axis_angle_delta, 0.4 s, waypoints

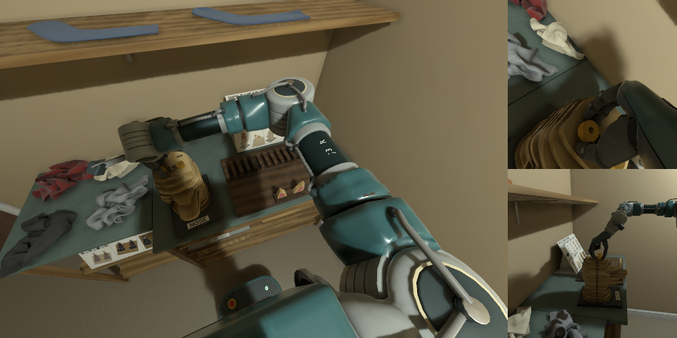R 541 150 273, 0 -2 -100, 95 30 -1, 32, tips 15 23 125, 24 70 126, 6 69 125, -10 41 60, -22 40 54. Base. Head -20 53. Camera 124 -27 723, 56 -20 -80, -34 -94 0

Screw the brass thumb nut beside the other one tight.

position: 0.0 0.0 0.0; rotation: 0.01 0.01 1.00 41.4; gripper: 3.1; thumb: 0.0 0.0 0.0; index: 0.0 0.0 0.0; middle: 0.0 0.0 0.0; ring: 0.0 -0.1 0.5; little: 0.1 -0.1 0.5
base: 0.0 0.0 0.0
head: 0.1 -0.1
